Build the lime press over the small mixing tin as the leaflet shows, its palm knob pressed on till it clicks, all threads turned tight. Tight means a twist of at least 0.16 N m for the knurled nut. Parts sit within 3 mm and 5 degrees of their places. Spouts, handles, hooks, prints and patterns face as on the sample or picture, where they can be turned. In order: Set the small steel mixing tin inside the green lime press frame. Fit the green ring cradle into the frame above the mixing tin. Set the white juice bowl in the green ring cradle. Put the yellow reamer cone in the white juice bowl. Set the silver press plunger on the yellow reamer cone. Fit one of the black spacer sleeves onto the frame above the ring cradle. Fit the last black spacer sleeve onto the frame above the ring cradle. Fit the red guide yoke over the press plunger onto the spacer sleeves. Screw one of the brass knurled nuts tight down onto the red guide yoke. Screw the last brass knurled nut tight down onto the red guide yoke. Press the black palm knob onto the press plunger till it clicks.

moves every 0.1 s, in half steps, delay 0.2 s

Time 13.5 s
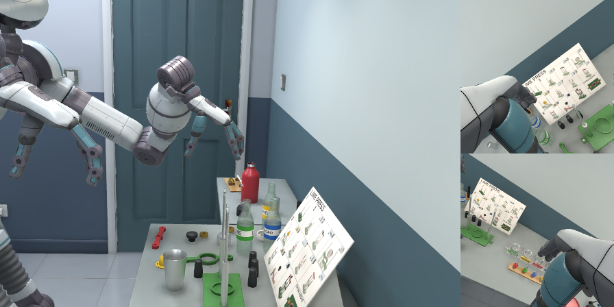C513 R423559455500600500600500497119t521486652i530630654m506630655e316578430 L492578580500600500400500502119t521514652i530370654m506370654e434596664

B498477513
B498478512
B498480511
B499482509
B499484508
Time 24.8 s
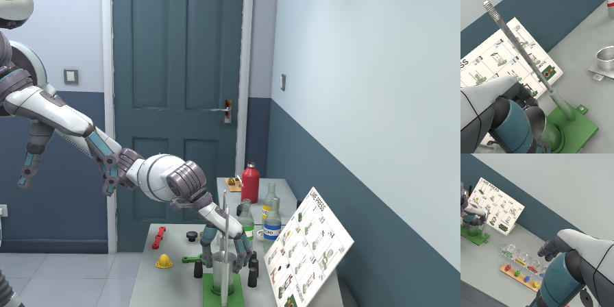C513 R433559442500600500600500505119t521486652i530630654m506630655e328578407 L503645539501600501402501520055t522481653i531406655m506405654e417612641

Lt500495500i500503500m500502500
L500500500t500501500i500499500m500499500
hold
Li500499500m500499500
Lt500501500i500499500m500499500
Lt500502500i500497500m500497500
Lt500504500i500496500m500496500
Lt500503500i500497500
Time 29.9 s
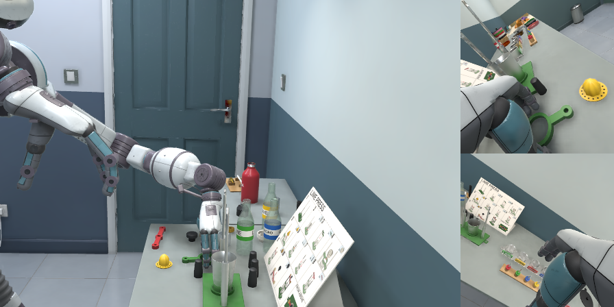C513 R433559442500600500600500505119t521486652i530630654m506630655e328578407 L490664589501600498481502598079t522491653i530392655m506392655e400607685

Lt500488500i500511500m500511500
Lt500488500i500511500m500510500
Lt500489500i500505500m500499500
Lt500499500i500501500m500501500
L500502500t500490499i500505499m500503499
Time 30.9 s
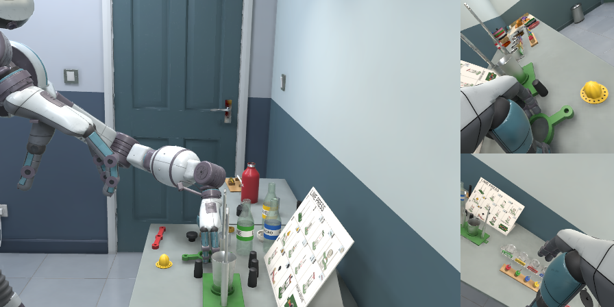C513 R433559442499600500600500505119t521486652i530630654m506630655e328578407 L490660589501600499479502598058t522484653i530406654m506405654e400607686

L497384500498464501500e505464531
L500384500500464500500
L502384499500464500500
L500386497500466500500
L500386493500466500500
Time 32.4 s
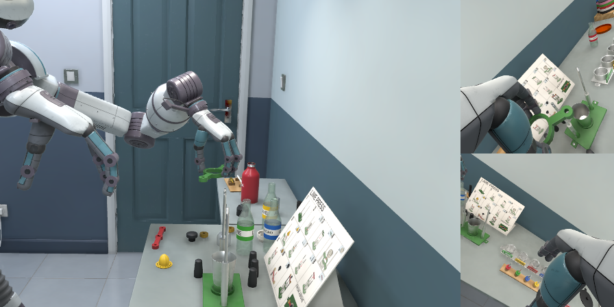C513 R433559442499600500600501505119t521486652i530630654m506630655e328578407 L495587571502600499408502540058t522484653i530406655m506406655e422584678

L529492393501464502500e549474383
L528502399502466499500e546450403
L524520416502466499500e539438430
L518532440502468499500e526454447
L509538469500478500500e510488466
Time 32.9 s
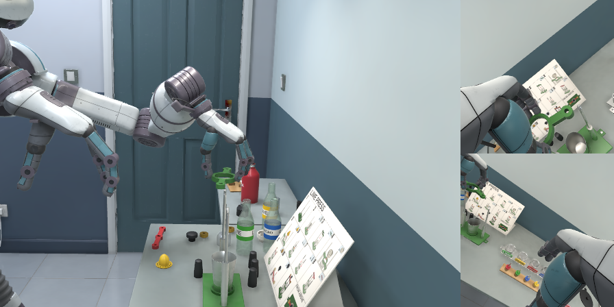C513 R433559442499600500600501505119t521486652i530630654m506630655e328578407 L502583545501600500400501508058t522484653i530406655m506406655e436576650

L503536488499488498500
L500522500
hold
hold
L500500500
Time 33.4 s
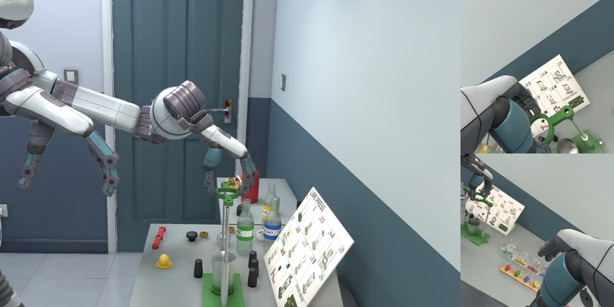C513 R433559442500600500600500505119t521486652i530630654m506630655e328578407 L504591539502600500400502494058t522484653i530406655m506406655e439572642

hold
L500502500
L500504500500502503500
L500508500
L500510500
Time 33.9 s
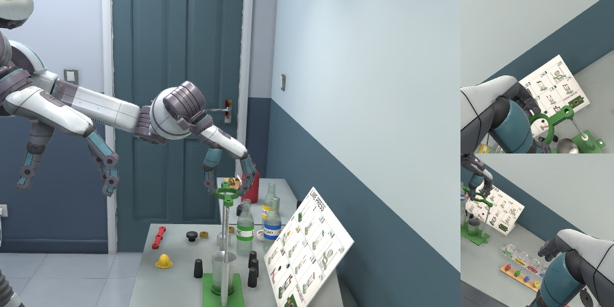C513 R433559442500600500600500505119t521486652i530630654m506630655e328578407 L504591539502600500400502494058t522484653i530406655m506406655e439572642

L500512500
L500514500
L500522500
L498534501
L498544501
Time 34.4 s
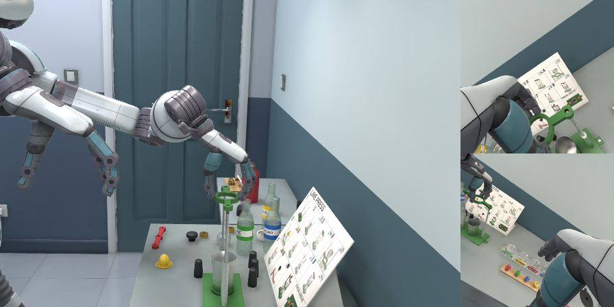C513 R433559442500600500600500505119t521486652i530630654m506630655e328578407 L504594539501600499400501495058t522484653i530406655m506406655e438574642

L500550500e490522507
L500552500e490520507
L500550500e490522507
L500552500e489526505
L500552500e488526504
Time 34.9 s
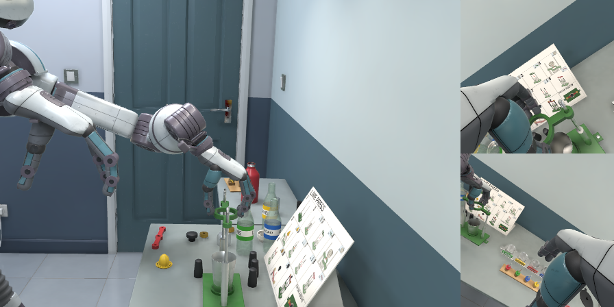C513 R433559442500600500600500505119t521486652i530630654m506630655e328578407 L504605539501600500400501495058t522484653i530406655m506406655e436579643

L500550500e488524504
L498552501e488524504
L498556501e488524504
L500550500
L500542500
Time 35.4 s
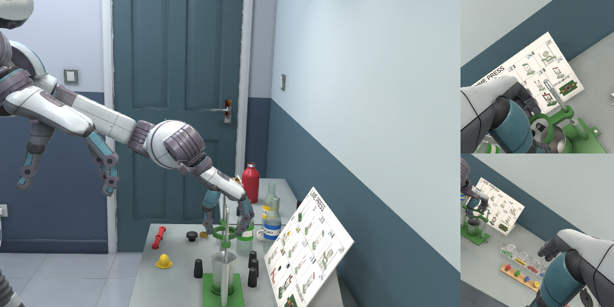C513 R433559442499600500600501505119t521486652i530630654m506630655e328578407 L504620539501600500400500495058t522484653i530406655m506406654e433586644

L500534500
L500522500
L500516500
L500508500
hold
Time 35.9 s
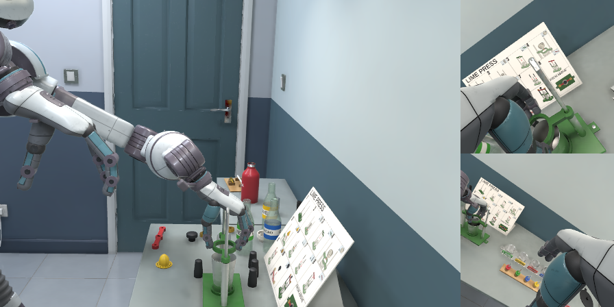C513 R433559442500600500600500505119t521486652i530630654m506630655e328578407 L504630539501600500400501495058t522484653i530406655m506406654e430590644

hold
L500502500t500488499i500507499m500504499
Lt500499500i500501500m500501500
Lt500501500i500499500m500499500
hold
Lt500501500i500499500m500499500
Li500499500m500499500
L500500500t500504500i500495500m500494500
Li500492500m500493500
Lt500502500i500494500m500495500
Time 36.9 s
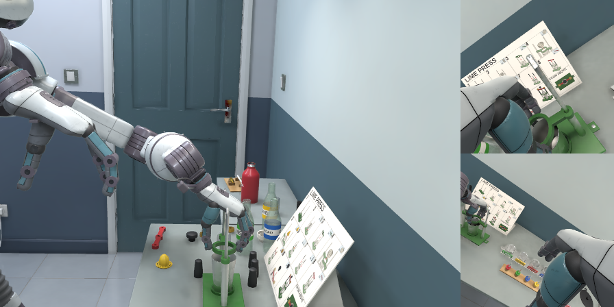C513 R433559442500600500600500505119t521486652i530630654m506630655e328578407 L504630539501600500400501495063t521487653i530404655m506404655e430591644

Lt500498500
Lt500497500
Lt500497500
Lt500498500i500501500
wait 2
L500486500t500503500i500496500m500496500
L500466500t500505500i500493500m500493500
L500436500500502500500t500505500m500494500e517468503
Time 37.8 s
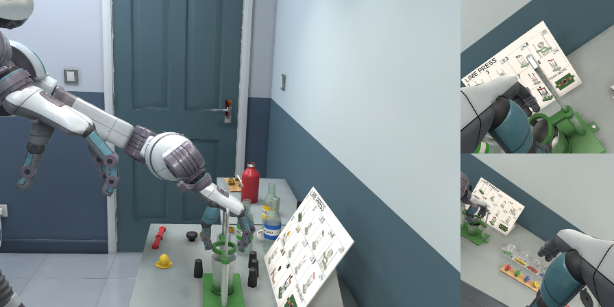C513 R433559442500600500600500505119t521486652i530630654m506630655e328578407 L504630539501600500400501495069t522487653i530398655m506398655e430591644

L498414504500504500500t500501500i500499500m500499500e520456508
L497404527500506500500e517454527
L494414553500506500500t500499500e506462550
L492442585500506500500e492478577
L491466607e477488595
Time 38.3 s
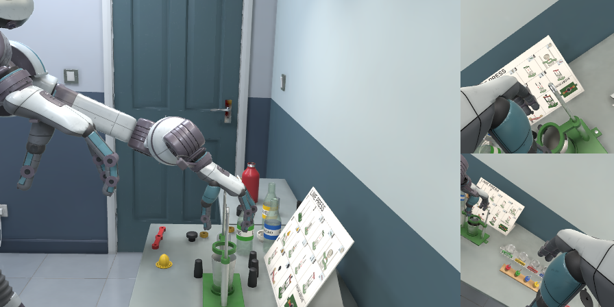C513 R433559442500600500600500505119t521486652i530630654m506630655e328578407 L504616540501600499400501497078t521491653i530393655m506393655e434583647

L498486620501504502500e468494602
L506492619501506502500e464494600
L521496615500506503500e463490593
L533498612500506503500e464488583
L547496609500506500500e467484571
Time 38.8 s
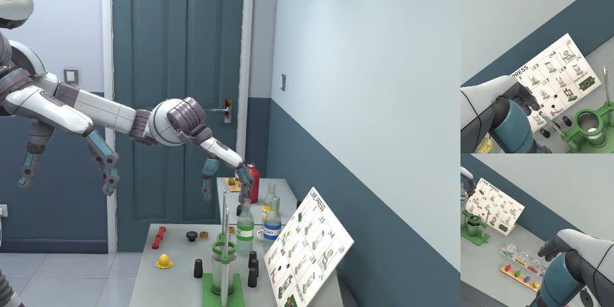C513 R433559442500600500600500505119t521486652i530630654m506630655e328578407 L503604567502600500400502502077t521490653i530394655m506394655e428580670

L553498605e472484560
L559498603500504500500e476484549
L564496599500504500500e480482541
L567498597500504500500
L569504596500504500500
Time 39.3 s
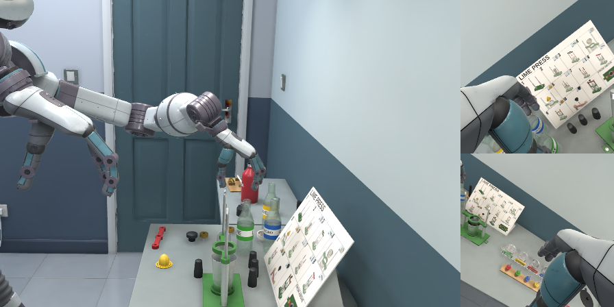C513 R433559442500600500600500505119t521486652i530630654m506630655e328578407 L514604595501600500400501507077t521490653i530394655m506394655e420576688

L570514595500504500500
L567530590500504500500
L560554580500506497500
L550574570500506497500e489514505
L536594550502506499500e488524501
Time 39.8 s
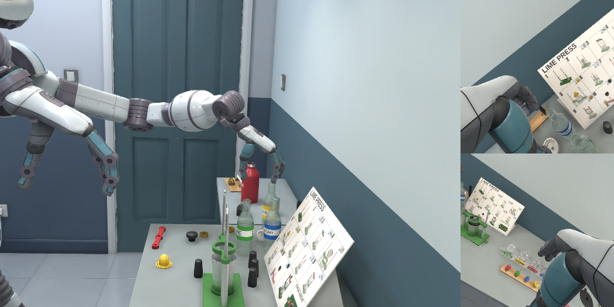C513 R433559442500600500600500505119t521486652i530630654m506630655e328578407 L532606619499600500401499511077t521490653i530394655m506394655e417573693

L522608531502506499500e488534494
L507622510500506500500e486546488
L503618500499504498500e485546486
L499616498500504497500e488546484
L499608498500504497500e490542483
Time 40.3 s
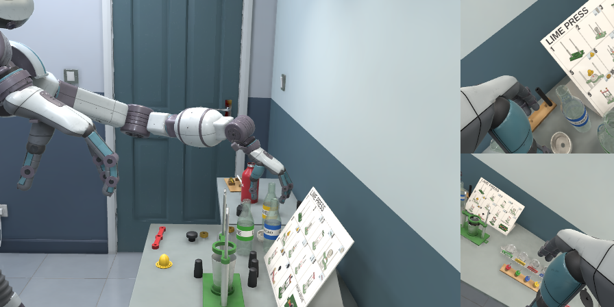C513 R433559442500600500600500505119t521486652i530630654m506630655e328578407 L540630631500600500401500517077t521490653i530394655m506394655e414580692

L499582498
L499552498500502500500
L497526500
hold
hold
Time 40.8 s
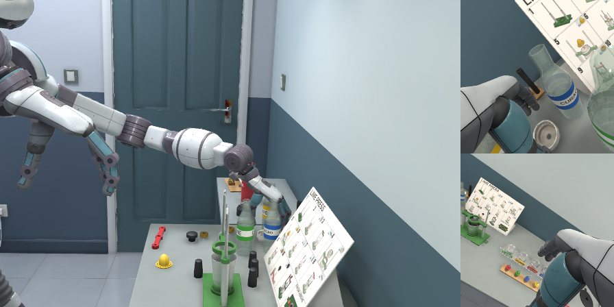C513 R433559442500600500600500505119t521486652i530630654m506630655e328578407 L540653631500600500402500520077t521490653i530394655m506394655e412589688

hold
hold
L499514498
L499526498t500499500m500502500
L499534498t500496500i500504500m500504500
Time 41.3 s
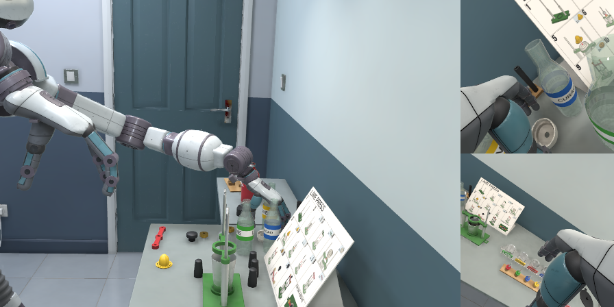C513 R433559442500600500600500505119t521486652i530630654m506630655e328578407 L540655631500600500402500520077t521490653i530394655m506394655e412589688

L500526500i500502500m500501500
L500518500t499500500i500500499m500501500
Lt500498500i500502500m500504500
L500502500t500495500i500505500m500507500
Lt500491500i500509500m500510500
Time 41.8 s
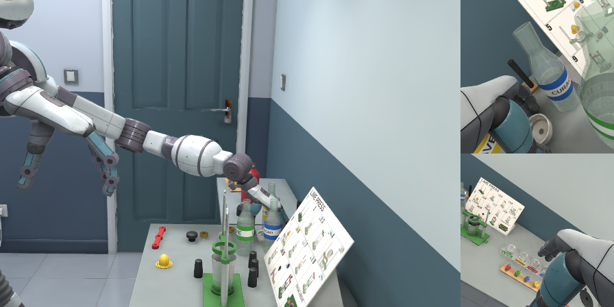C513 R433559442500600500600500505119t521486652i530630654m506630655e328578407 L540661631500600500402500520072t521488653i530395654m506396655e412592686

Lt500489500i500511500m500511500
Lt500490500i500511500m500505500
Lt500502500i500505500m500500499
Lt500496499m500503499
L500498500t501487498i499507499m500506499
